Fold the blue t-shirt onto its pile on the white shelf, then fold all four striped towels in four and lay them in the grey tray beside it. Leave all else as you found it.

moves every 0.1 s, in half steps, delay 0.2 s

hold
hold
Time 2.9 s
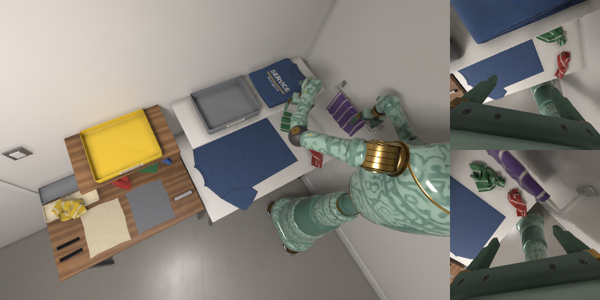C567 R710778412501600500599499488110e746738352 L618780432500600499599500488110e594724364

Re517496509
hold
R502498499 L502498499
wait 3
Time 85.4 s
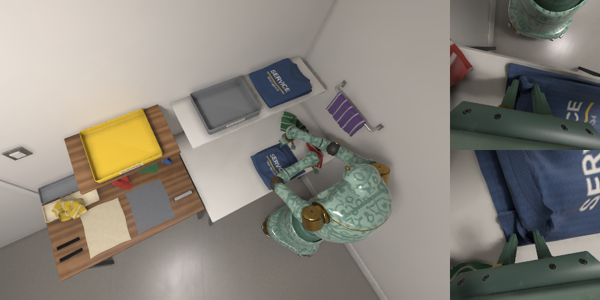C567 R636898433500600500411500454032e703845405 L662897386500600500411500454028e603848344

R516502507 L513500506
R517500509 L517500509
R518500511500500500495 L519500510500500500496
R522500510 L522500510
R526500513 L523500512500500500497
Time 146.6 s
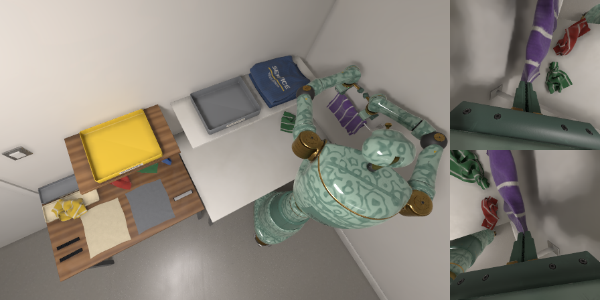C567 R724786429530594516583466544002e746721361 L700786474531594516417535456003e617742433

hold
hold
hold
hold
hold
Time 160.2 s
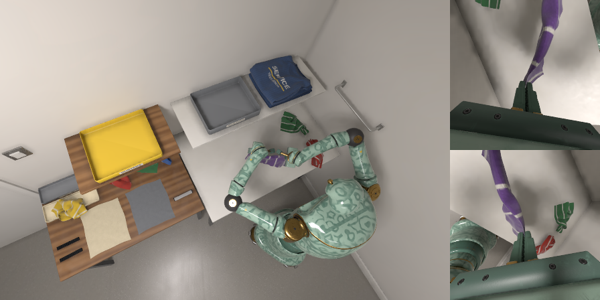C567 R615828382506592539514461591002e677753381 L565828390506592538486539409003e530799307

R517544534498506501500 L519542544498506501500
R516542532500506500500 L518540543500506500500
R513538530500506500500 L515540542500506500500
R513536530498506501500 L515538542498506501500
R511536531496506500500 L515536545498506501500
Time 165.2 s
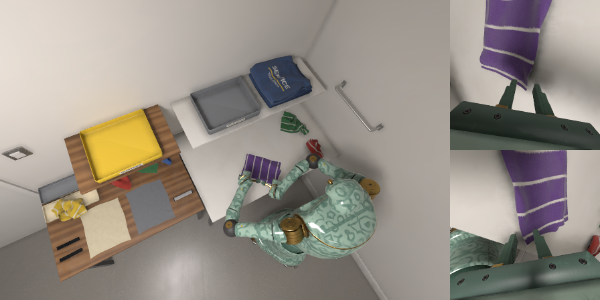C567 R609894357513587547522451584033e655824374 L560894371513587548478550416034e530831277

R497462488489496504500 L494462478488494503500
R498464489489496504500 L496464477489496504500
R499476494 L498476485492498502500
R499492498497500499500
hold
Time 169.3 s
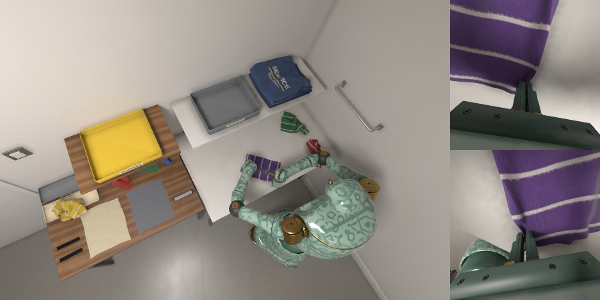C567 R613902363502600509524491597005e678836384 L562902376502600510475510404003e539834303

L500502500500500500504
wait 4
R502492503 L499490503497498499500
R501478506499498498500 L499476505
R502468508497498499500 L498468508498498501500
R503466510498498501500 L500464504498498501500
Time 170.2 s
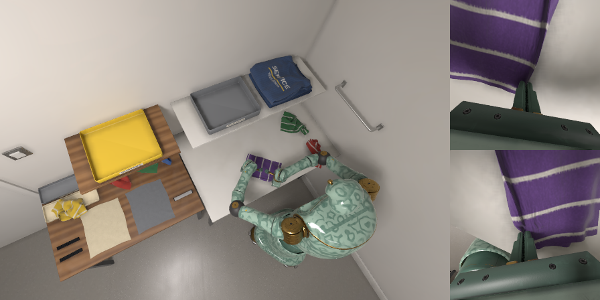C567 R613902364502600509524491597002e678836385 L562902377502600509475509404002e539834304

R503464510498498501500 L503462505498498501500
R503462510 L502462503498498501500
R505462509498498501500 L504462502498498501500
R507460508497496499500 L503460501497496499500
R508456509497492499500 L506456499497492499500
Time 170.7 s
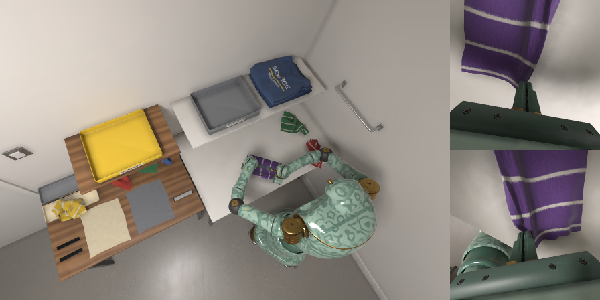C567 R613893367502600508523492597002e679830389 L563893379501600508477508403002e537829306

R510450508497486499500 L507452496496488500500
R513444511497484499500e515472517 L509444495497484502500
R516440512497484499500 L511440491496484500500
R518438511497484499500 L513438486496484500500
R519436512497486499500 L515436482496484500500
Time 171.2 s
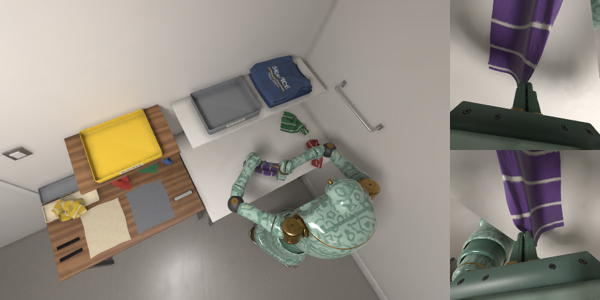C567 R616880369501600505514495599002e682823393 L564880378500600506486506401002e535822308

R521438513497486499500 L517436481497484499500
R521440513497484499500 L518440480496486500500
R520448511497484499500 L519448477496486500500
R520454511496484498500e519478510 L521454476496484500500
R519466510496484498500e521488508 L522468474496484500500
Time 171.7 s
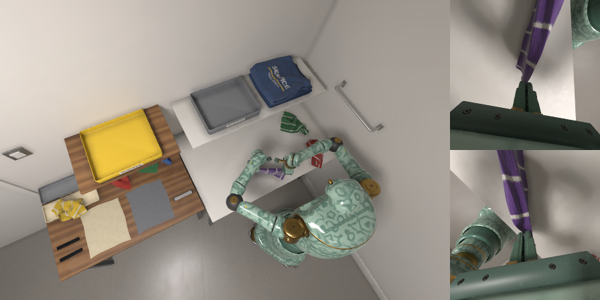C567 R621863373500600503499497600002e687812398 L568863374500600503500503400002e533812309

R519478510497484499500 L523478473496484500500
R521488504495484499500 L525486467495484499500
R523492496492482498500 L529492462492482498500
R527496487491482496500 L536496454491482496500
R533498476491482496500 L540496446491482496500
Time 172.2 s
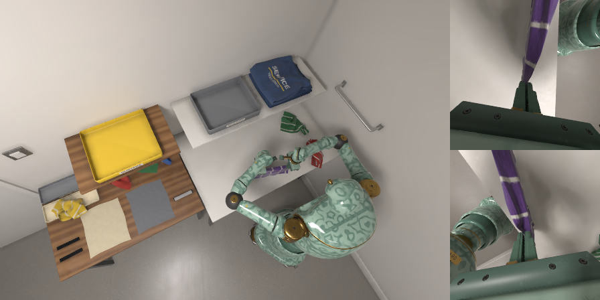C567 R626855375501600499484501599002e693808400 L574855367500600499515499401002e531804308

R536498467491482496500 L545496434489482497500
R540496461491482496500 L548496428489480497500
R544496456491482496500 L552498423491480496500
R546498452491482496500e516508500 L557498418491482496500
R548498447491480496500 L559498415489482497500
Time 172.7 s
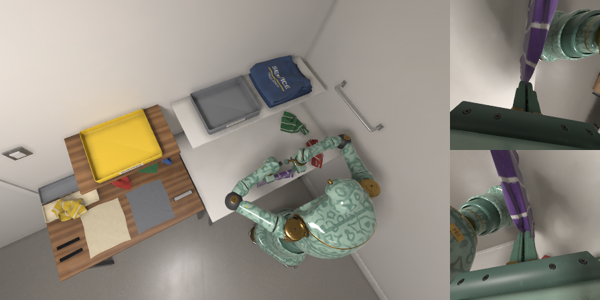C567 R635854368504600491468510594002e698808401 L585854352503600491532491406002e530800307

R542498450493482495500 L555498419489482497500
R527500468495490496500 L534498448
hold
L502500496
hold
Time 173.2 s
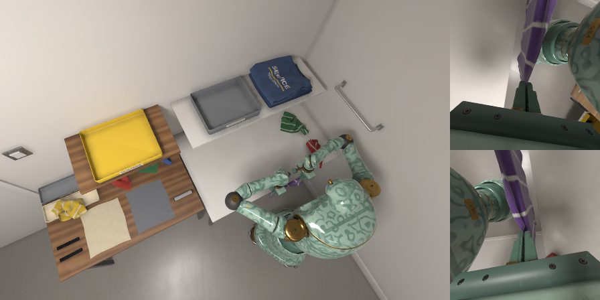C567 R645854356508599485455517587002e702809401 L599854332507599485546484412002e530797307

hold
hold
hold
hold
hold
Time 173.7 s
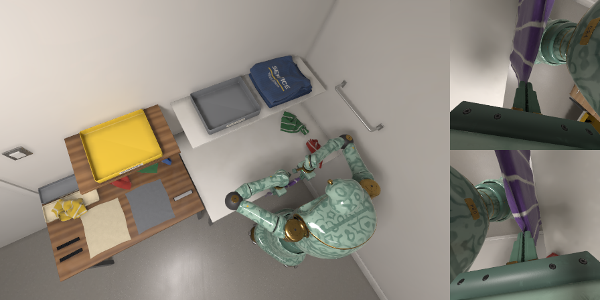C567 R645854356509598485455518587002e702809401 L599854332508599485545483412002e530797307

hold
hold
hold
hold
hold
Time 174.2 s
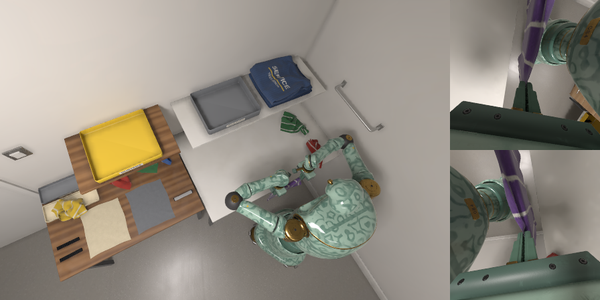C567 R645854356509598485455517587002e702809401 L599854332508599485545483412002e530797307

hold
hold
R502516499 L500516500
R502534499 L500534500
R500542500 L500540500
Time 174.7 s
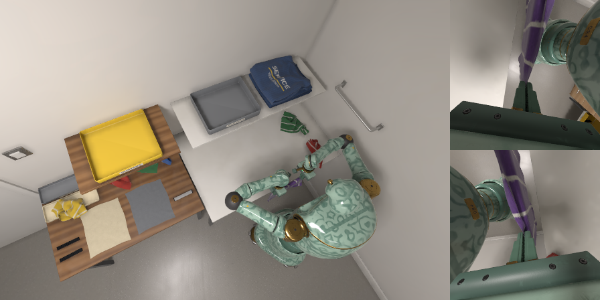C567 R645854356509598485455518587002e702809401 L599854332508599485545483412002e530797307

R500538500 L500538500
R500536500e508540490 L500536500
R501534502e510540489 L500534500
R501532502e507530492 L500532500
R499528503 L498528501499498498500
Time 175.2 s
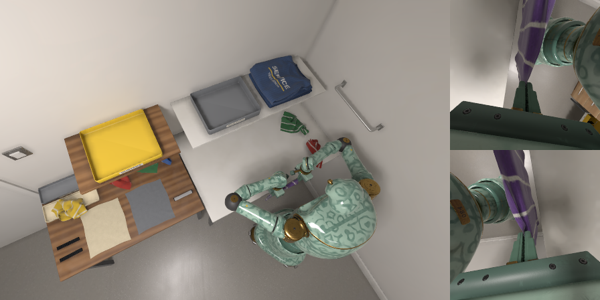C567 R645864356509598485455518587002e703818399 L599864332507599485545483412002e530804307

R498524504498498501500 L496524505
R496522509497500499500 L494522510497500499500
R491520517 L491520517
R486518524497500499500 L488516523497500499500
R485516530 L485514530
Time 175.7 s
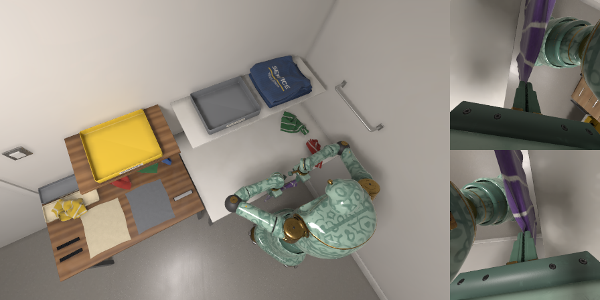C567 R644872358509598484454519587002e705825397 L598872334508598484546481413002e531810306

R483516535499500498500 L482516536497500499500e504516502
R479514540499500498500 L479516540497500499500
R478514541497500499500 L478514541499500498500
R478514541497500499500 L478514541499500498500
R478516541497500499500 L479516543497500499500
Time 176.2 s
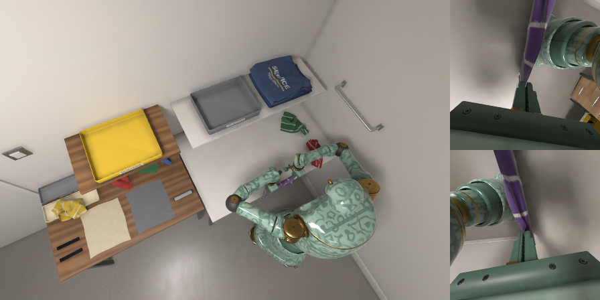C567 R640876366510598481455521587002e704827396 L594876342509598481545478413002e532814307

R479516543499500498500e484514493 L479516543497500499500
R479518540499500498500 L479518540
R481520539 L478520538499500498500
R479524540500500500500 L478524538
R478528541497500499500 L479528543497500499500
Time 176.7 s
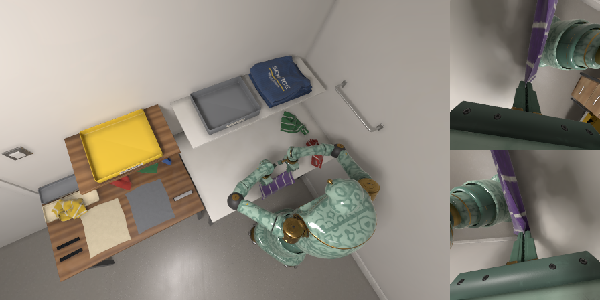C567 R634881378512597478455525586002e699830395 L588881354511597478545476414002e535816311

R475530545 L478530545
R474530547500500500500 L476532546
R474532547499500498500 L474532547500498500500
R474532547 L475532549499498498500
R476532546500500500500 L476532546499500498500
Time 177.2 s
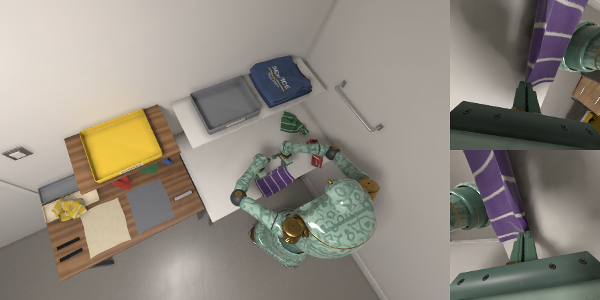C567 R628889390513596476455527585002e692833392 L582889365512596476544473414002e540820316

R476530542498500501500 L478530545
R478526538 L479526540500500500500
R481522534500500500500 L482524533498500501500
R484518528 L486520527498500501500
R489514520499500498500 L490512519
